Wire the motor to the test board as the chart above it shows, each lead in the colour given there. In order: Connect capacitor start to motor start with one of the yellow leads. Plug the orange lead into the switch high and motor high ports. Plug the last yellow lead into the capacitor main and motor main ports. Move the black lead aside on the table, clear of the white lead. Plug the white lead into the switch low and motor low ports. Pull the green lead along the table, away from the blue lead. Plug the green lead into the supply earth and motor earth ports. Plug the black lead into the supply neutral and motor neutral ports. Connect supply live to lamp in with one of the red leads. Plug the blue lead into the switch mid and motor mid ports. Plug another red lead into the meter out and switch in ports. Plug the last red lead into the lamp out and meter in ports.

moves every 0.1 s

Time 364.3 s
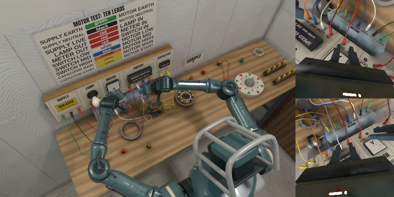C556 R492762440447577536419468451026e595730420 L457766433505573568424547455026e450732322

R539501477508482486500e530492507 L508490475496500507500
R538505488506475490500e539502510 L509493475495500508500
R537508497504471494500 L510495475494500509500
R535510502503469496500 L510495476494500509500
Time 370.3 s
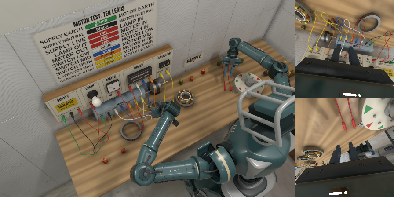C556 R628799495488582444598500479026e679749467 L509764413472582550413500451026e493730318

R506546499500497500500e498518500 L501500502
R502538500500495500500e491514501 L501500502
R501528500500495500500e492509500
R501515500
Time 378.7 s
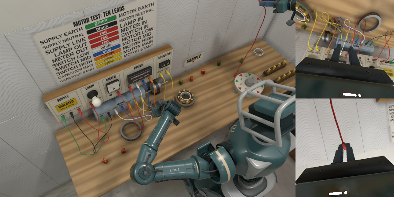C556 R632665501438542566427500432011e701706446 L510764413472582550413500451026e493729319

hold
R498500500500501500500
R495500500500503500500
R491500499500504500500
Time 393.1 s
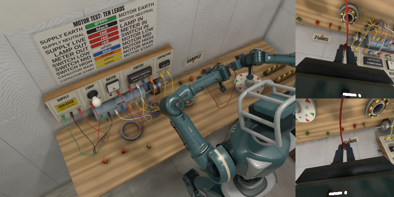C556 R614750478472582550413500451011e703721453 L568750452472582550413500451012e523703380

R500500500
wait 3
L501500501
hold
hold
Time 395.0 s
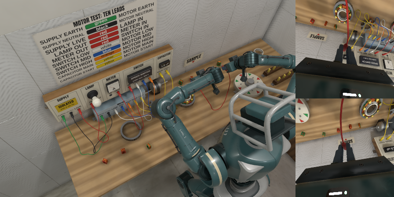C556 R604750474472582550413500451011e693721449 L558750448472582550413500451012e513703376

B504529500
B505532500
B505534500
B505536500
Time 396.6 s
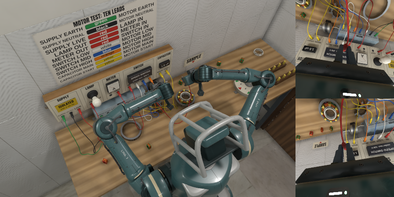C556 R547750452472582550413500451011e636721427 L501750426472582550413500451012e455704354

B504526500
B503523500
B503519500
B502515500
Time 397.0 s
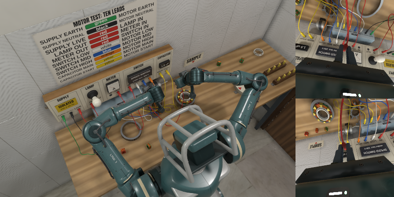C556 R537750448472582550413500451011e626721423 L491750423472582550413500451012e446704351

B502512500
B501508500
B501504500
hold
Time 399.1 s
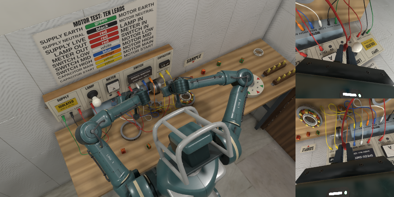C556 R520756439472582550413500451011e609717426 L453759417428565524432439460012e442704349

R500519500e501504502 L483529515492500515500
R500522500 L478531515492500514500
R500524500 L470530514495500510500e503516514
R500525500 L466528512498500505500e494515505
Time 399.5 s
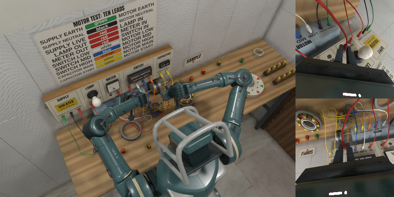C556 R520765439472582550413500451011e609719428 L442772423417553518444424466012e446711358

R501522500 L469522508e490513500
R500516499 L477516505
R500508499 L488507503
L496502501
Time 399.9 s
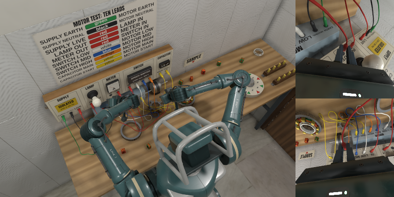C556 R520771439472582550413500451011e609723429 L434778425417553518444424467012e443715358

hold
hold
R500500500
hold
L499499502499501500500
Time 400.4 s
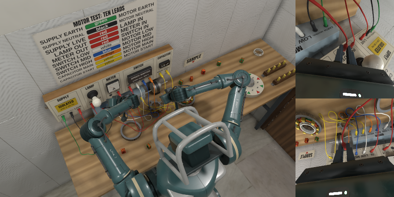C556 R520771439472582550413500451011e609723429 L434778425417553518444424467012e442715358

L498499504
L498499505
L499500504
L498499504
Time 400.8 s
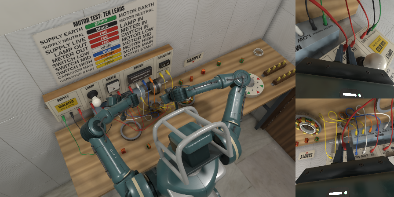C556 R520771439472582550413500451011e609723429 L433777427417553519444424468012e443716358

L497499505
L497500505
L498500504
L498500504
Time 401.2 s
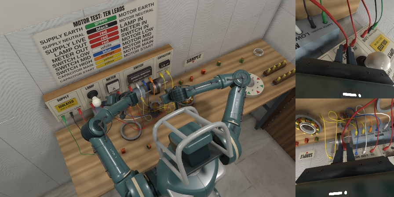C556 R520771439472582550413500451011e609723429 L432777429417553519444424468012e443716359

L498500504
L497500505
L497500505
L496500506
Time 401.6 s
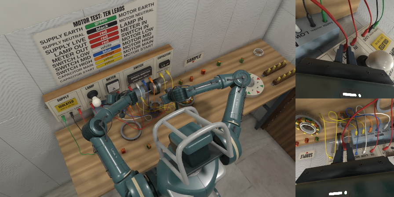C556 R521771439472582550413500451011e609723429 L431777430417553518444424468012e443717360

L496500506
L497500505
L496500507
L495500508
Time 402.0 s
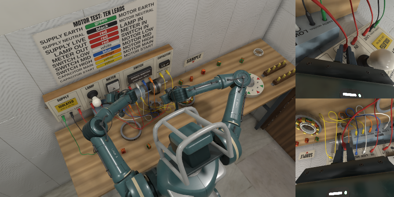C556 R521771438472582550413500451011e609723429 L431777431417553517444424468012e444718360

L494500509
L494500509
L494500509
L493500511
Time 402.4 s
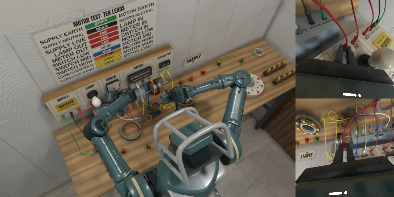C556 R521771438472582550413500451011e609723429 L430777432417554517444424468012e444719361

L499501502500501500500
L499501502501502500500
hold
L499501502501501500500
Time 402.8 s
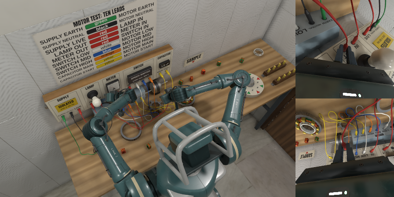C556 R521771439472582550413500451011e609723429 L430777432417554517444424468012e444718361

hold
hold
L499500502501501500500
L500500501
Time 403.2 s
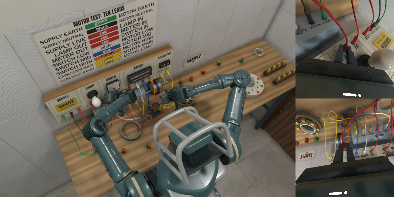C556 R521771439472582550413500451011e609723429 L430777432417553518444424468012e444718361

hold
hold
L500500501500501500514
hold
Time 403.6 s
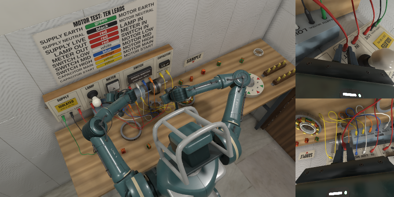C556 R521771439472582550413500451011e609723429 L430777432417553519444424468021e443718360

hold
hold
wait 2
L501499499
L509494497
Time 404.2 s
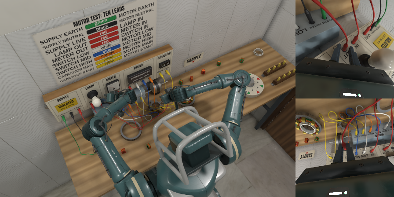C556 R520771439472582550413500451011e609723429 L430777432417553519444424468026e443718360

L519488495
L531481490502500497500
L538478484503500494500
L534480479506500490500e497481486
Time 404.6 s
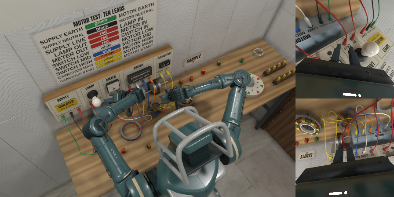C556 R521771439472582550413500451011e609723429 L444769427421557522439428466026e445713359

R498500500 L527486476508500486500e488484480
R489498498 L521490475508500483500e481489476
R477496496 L517493476509500483500
R463493494 L513495476509499483500
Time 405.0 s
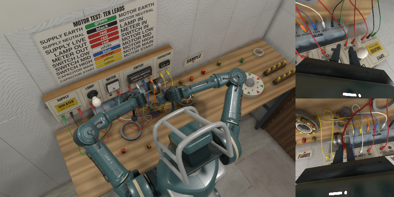C556 R514770438472582550413500451011e604721430 L453764417436570530425450458026e438708349

R452492492 L509497475509499483500
R447491491500500501500e446488500 L501499473509500483500
R447490491e447489496 L492502471509501483500
R447490491e448492493 L480507469508500484500
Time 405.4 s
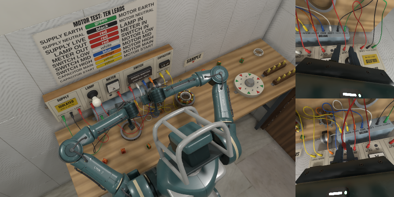C556 R491766433472582550413500451011e581716430 L452764405454579541415476453026e425710333

R447491491e449495490 L469511469507500486500
R447492492501500501500e451498487 L463514470506500488500
R447492493e451500484 L462513472506500489500
R446495495e451503481 L468511478505500491500
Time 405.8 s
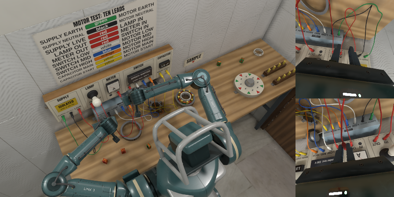C556 R468763430472582550412500452011e559715424 L437770392469582549413496451026e413724306

R447501499500500501500e454508480 L477508484503500494500
R455514508e462516485 L488505492
R465525516e471521491
R478528518e483521497 L500500500500500500500
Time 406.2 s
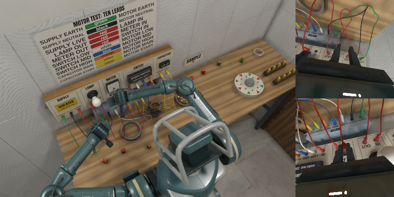C556 R451770433472582550412499452011e542721417 L432771389472582550413500451026e411729296

R488524515e492516500 L501500500
R495514509
R499504504
hold
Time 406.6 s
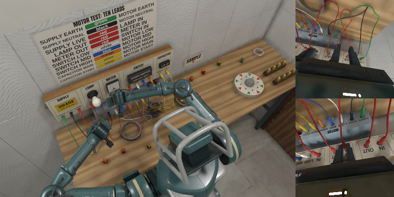C556 R449775436471582550412499452011e539725417 L433771389472582550413500451026e411730296

hold
hold
R500502501
R499504501
R498504502
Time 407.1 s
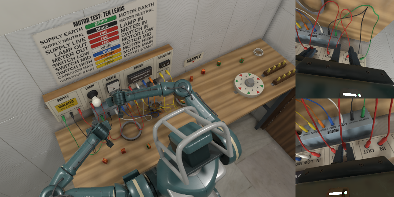C556 R449776437471582550412499452011e539726417 L433771389472582550413500451026e411730296

R497502503
R497501504499499500500
R497501505
R498500505500500500500
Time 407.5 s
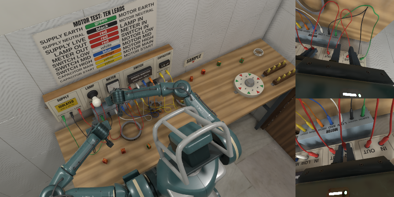C556 R447776438471582549413499451011e538727417 L433771389472582550413500451026e411730296

R498500504
R498500505
R497500506
R497500506
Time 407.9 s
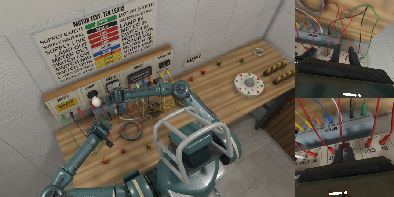C556 R446776440471582549413499451011e537728416 L433771389472582550413500451026e411730296

R496500507
R497500506
R497500506
R496500508
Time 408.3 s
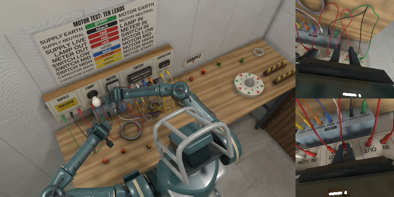C556 R446776441472582549413499451011e536729416 L433771389472582550413500451026e411730296

R495500509
R495500511
R495500510
R494500511
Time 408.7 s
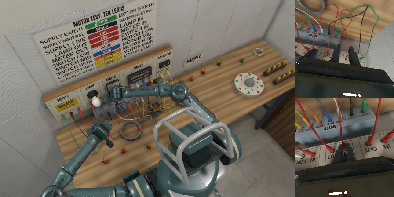C556 R445776442472583548413500451011e535729415 L433771389472582550413500451026e411730296

R493500512
R499501502501500501500
hold
hold
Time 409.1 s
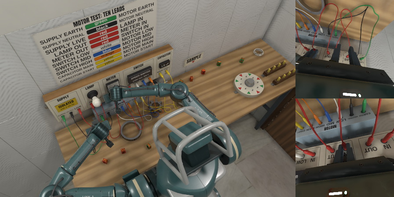C556 R445776442472583549413499451011e536729415 L433771389472582550413500451026e411730296

hold
hold
hold
R500501501500500500500
hold
hold
hold
R500500500
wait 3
R500500500500500500515 L499500498
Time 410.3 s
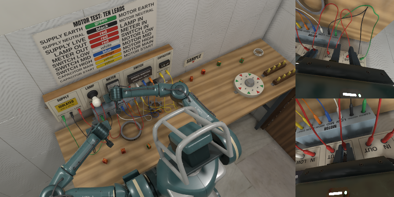C556 R445776442472583549413499451011e536729415 L433771389472582550413500451026e411730296

L499499496
L498498494
R500499499 L497498493
R502492496501500501500 L496498492
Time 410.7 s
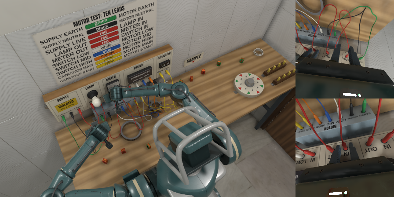C556 R445776442472583549413499451026e536729415 L432771387472582550413500451026e411731293

R505483491502500502500 L496498491
R511473484501500501500 L496497491
R515469476 L497498492
R518473468 L497498492
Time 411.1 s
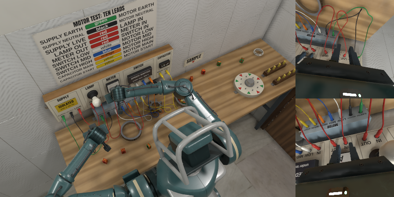C556 R449768437471582550413499451026e540723417 L430770384472582550413500451026e411733289

R521482463e513479500 L496498492
R523490461e512480499 L496498492
R525496461 L496498491
R529502463500500499500 L496498491
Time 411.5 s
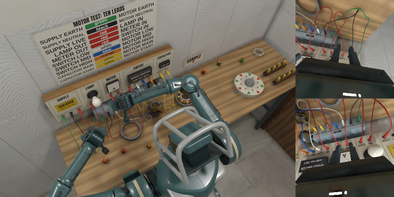C556 R459760419471582550413498451026e546715417 L429769380472582550413500451026e412735284

R533506468501500499500 L496498492
R537513475501500500500 L497498492
R538517483 L497498492
R533517489e517499508 L497498494
